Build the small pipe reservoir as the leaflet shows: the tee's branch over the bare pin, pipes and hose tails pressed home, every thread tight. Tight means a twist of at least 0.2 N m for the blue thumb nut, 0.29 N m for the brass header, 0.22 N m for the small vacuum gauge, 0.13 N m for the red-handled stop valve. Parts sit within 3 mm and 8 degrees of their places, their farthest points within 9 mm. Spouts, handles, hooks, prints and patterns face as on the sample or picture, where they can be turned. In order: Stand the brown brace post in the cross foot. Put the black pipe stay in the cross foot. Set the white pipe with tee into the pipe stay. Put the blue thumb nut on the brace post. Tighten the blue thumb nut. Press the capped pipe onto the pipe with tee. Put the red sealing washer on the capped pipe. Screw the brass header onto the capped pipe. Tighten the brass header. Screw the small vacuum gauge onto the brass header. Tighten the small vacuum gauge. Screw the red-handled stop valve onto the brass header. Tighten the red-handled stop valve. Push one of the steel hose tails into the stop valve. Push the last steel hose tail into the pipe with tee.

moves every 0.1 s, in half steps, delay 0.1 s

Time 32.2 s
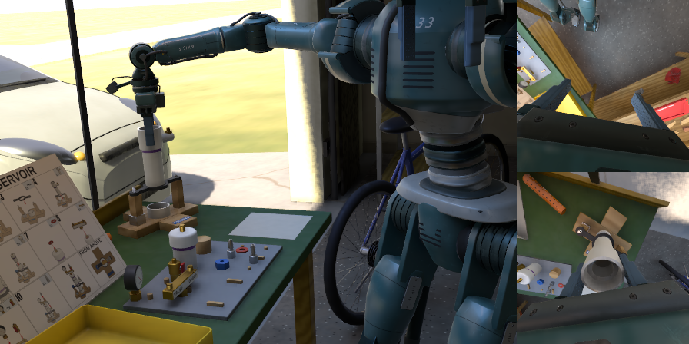C516 R427594662501600501488500599059e500529674 L559529472499600500548500412110e622506444

R501508498
hold
R500498500
hold
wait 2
R500516500
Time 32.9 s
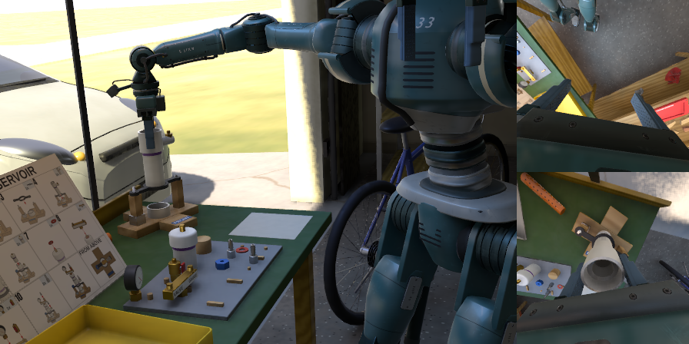C516 R427595662501600501488499599059e500530674 L559529472499600500548500412110e622506444

R500536500
R502550501
R501550503
R501542503
R500528500
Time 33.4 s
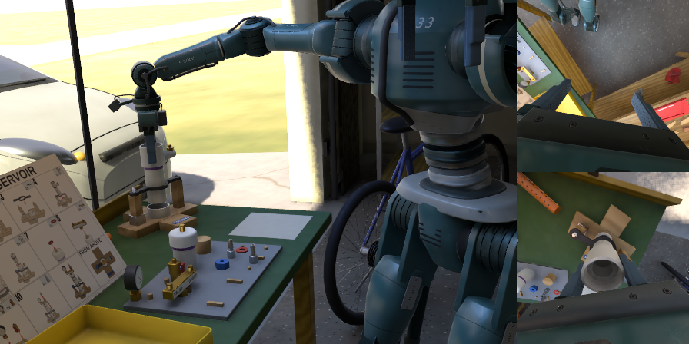C516 R427606663501600501488499599059e499531673 L559529472499600500548500412110e622506444

R501518498
R501514498
R500510500
hold
hold
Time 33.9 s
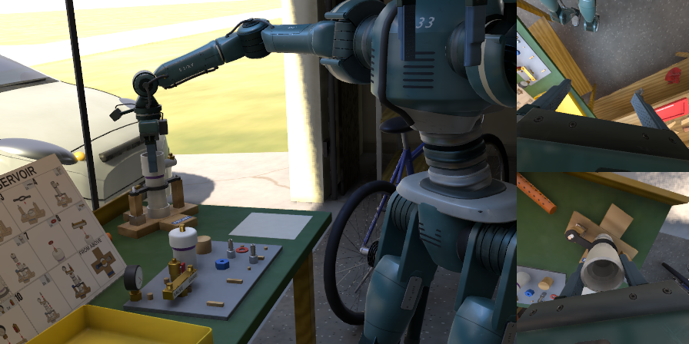C516 R427610662501600501488499599059e497532672 L559529472499600500548500412110e622506444

hold
hold
hold
R502496501
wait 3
R500508500
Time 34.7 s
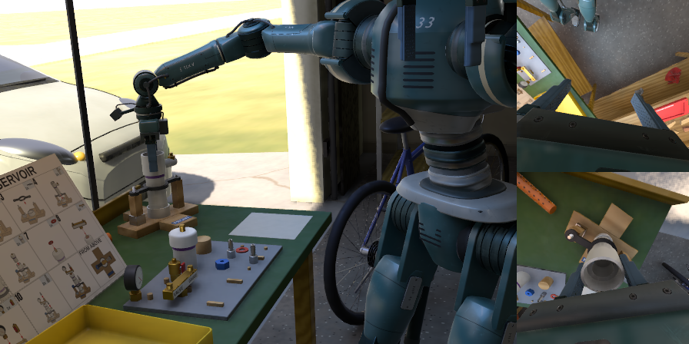C516 R427610663501600501488499599059e498532672 L559529472499600500548500412110e622506444

R500516500
R500518500
R500516500
R501518498
R500526500
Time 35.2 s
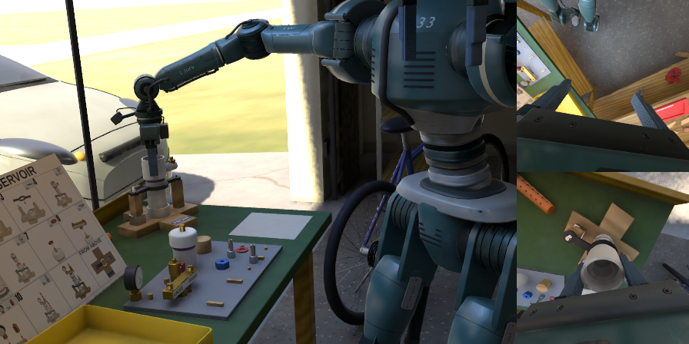C516 R427613663500600501488499599059e497533671 L559529472499600500548500412110e622506444

R500532500
R500536500
R500536500
hold
R494506501
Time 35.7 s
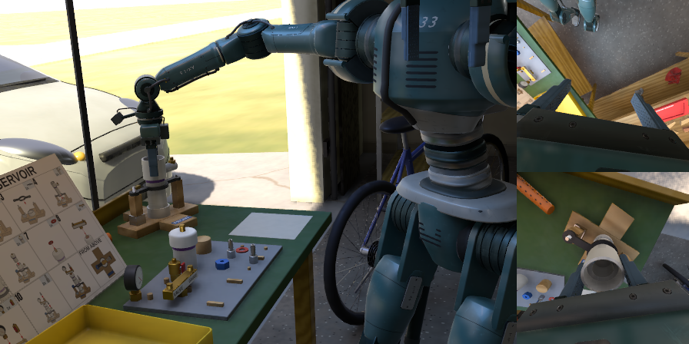C516 R427613663500600501488499599059e496533670 L560529471499600500548501412110e622506444

hold
R494506501500500500500
hold
hold
R499506497
R502506497
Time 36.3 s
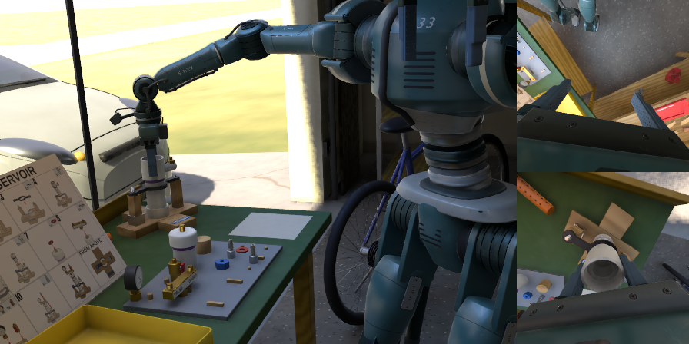C516 R427613663501600501488499599059e496533671 L559529472499600500548500412110e622506444

R502508497
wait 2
R502506497
R502502497
R502500497
hold
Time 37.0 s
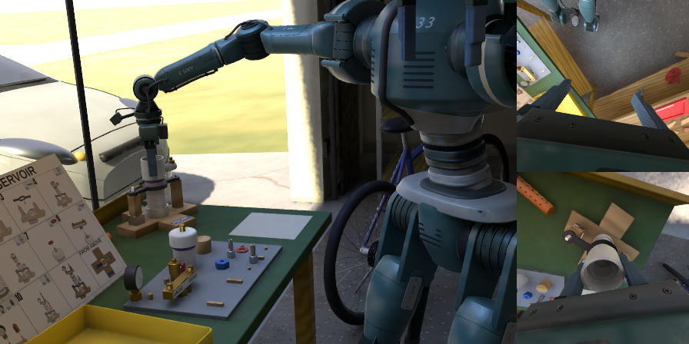C516 R427613663501600501488499599059e497533671 L559529472499600500548500412110e622506444

hold
hold
R501500498500500500514
hold
hold
hold
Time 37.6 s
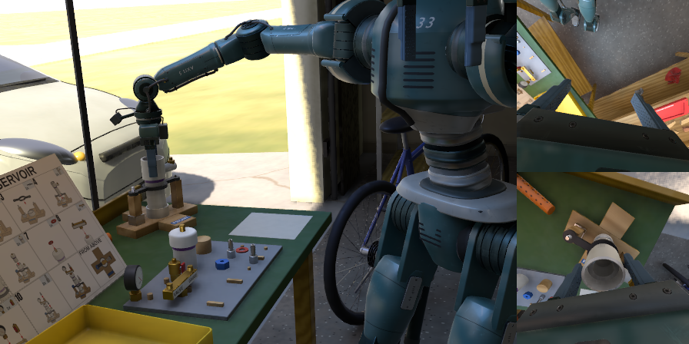C516 R427613662501600501488499599073e497533671 L559529472499600500548500412110e622506444

R500490500
R500470500
R501448498
R504432498
R508434488500496500497
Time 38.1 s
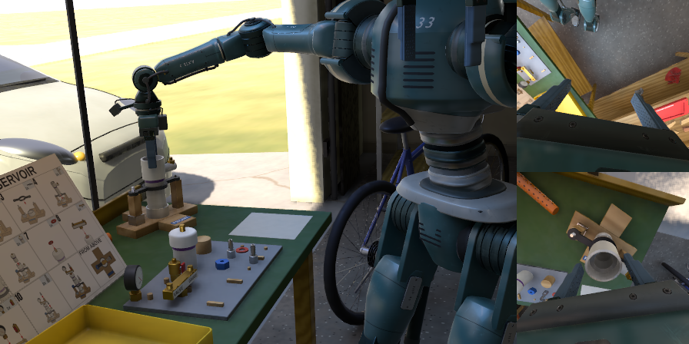C516 R427605662501600501488499599073e498532672 L559529472499600500548500412110e622506444

R516454472500494500500
R529482447500488500497
R543508421500482500500
R552522403498478499496
R556528398498478499500
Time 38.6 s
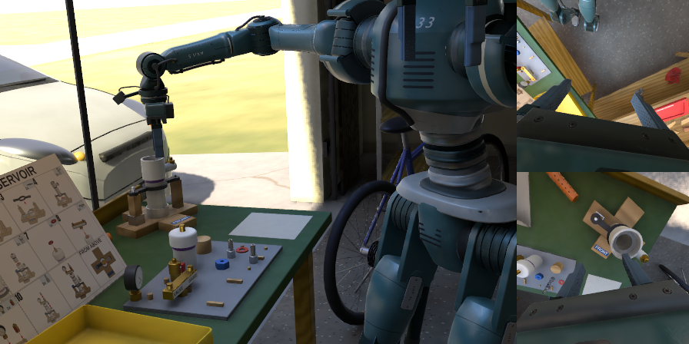C516 R434599649500600501477499597064e503532676 L559529472499600500548500412110e622506444

R558528395498478499495
R558528395500478500500e485494486
R557526396500478500497e476492478
R558526397498478499500e471492472 L500502500
R559526396498478499500e463494465
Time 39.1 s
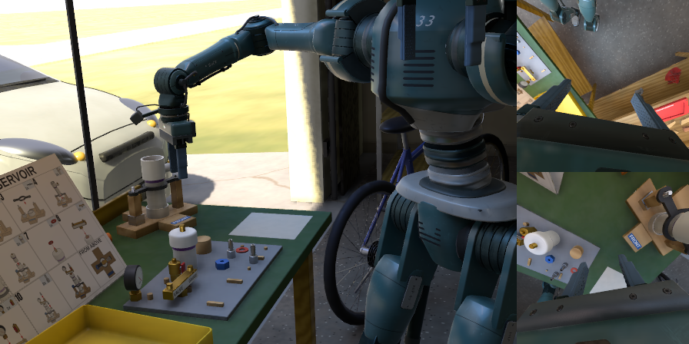C516 R449606621500600501458499591055e500531674 L559529472499600500548500412110e622506444

R557526396498478499500
R557526396498476499496
R557526396498476499500
R555526402500478500500
R551528409500480500500e454500430
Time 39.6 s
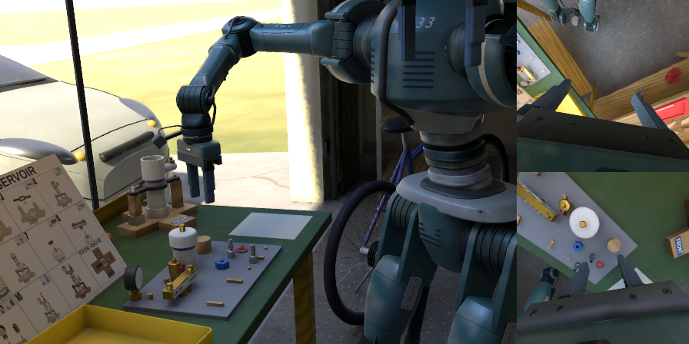C516 R464613594500600500440500580051e488530661 L559529472499600500548500412110e622506444

R540536426498482499500e460504432
R527550451498482499500
R514568474498484499497
R505584492500486500500
R499576497499490502500
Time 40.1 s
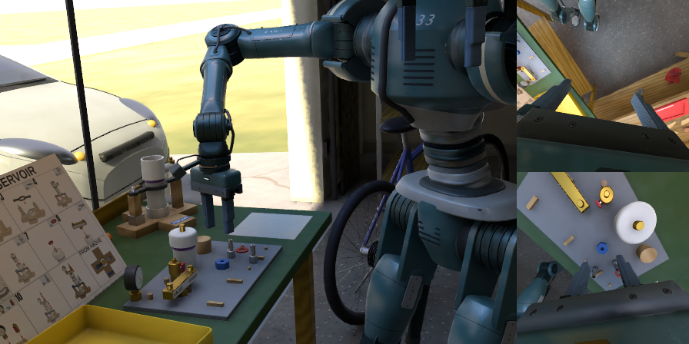C516 R472627579500600500427500569048e479534645 L559529472499600500548500412110e622506444

R500552500
R500528500
R499510502
hold
hold
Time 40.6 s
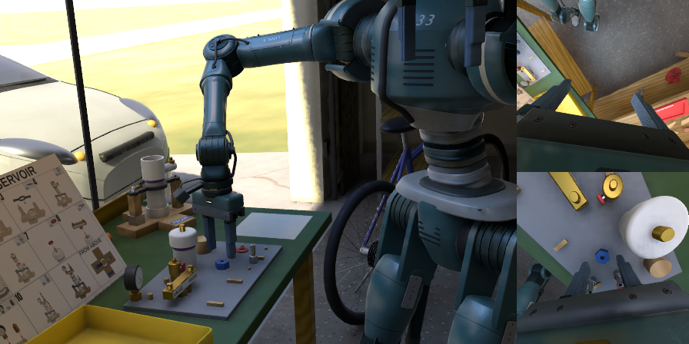C516 R472637579499600500425500566048e478540641 L559529472499600500548500412110e622506444

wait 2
R498510499501498498500
R499520497501496498500
R501526498
R500526500
R500524500e496506488
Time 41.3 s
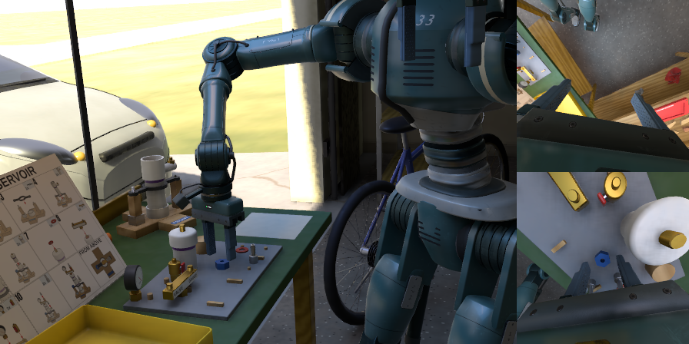C516 R472640579500600500424500565048e478541640 L559529472499600500548500412110e622506444

R500518500
R500508500
hold
hold
R500500500500500500460
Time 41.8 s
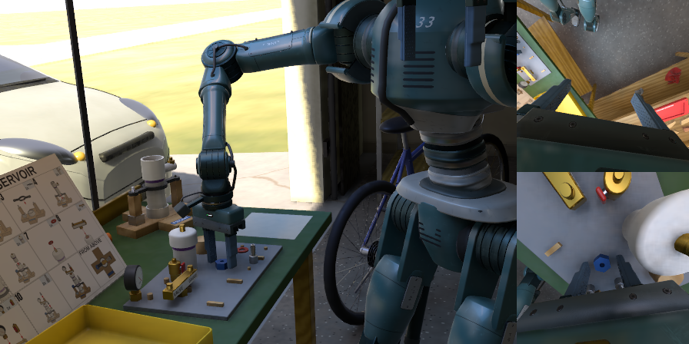C516 R472644579500600500424500565048e477543638 L559529472499600500548500412110e622506444

R500500500500500500460
R500500500500500500460
R500500500500500500467
hold
hold
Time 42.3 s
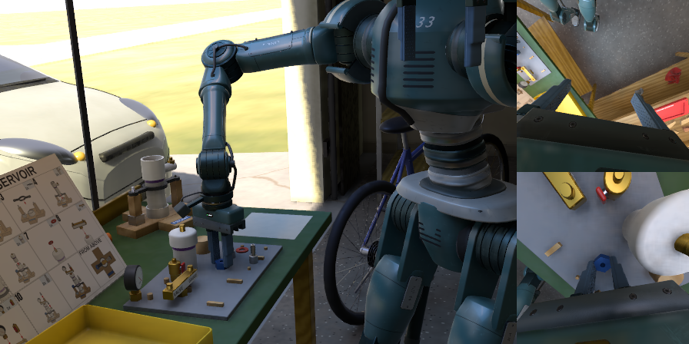C516 R472644579500600500424500565026e477543638 L559529472499600500548500412110e622506444

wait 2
R500480500
R498460503500498500500
R492446516500494500500
R486444534500486500500
R473452561500476500500
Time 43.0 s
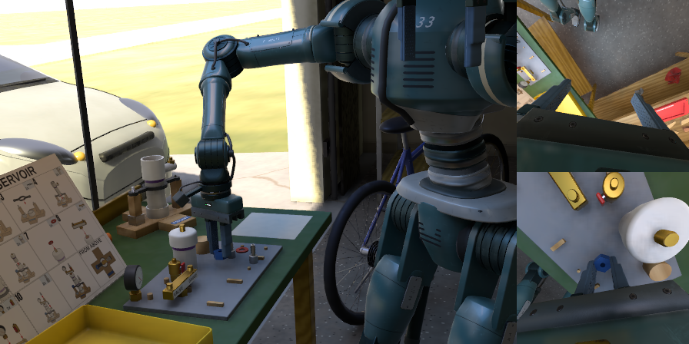C516 R471637581500600500423500564026e478539642 L559529472499600500548500412110e622506444

R462462585500466500500
R458468599500460500500
R453468603500458500500
R449466603502458501500
R445466600502456501500
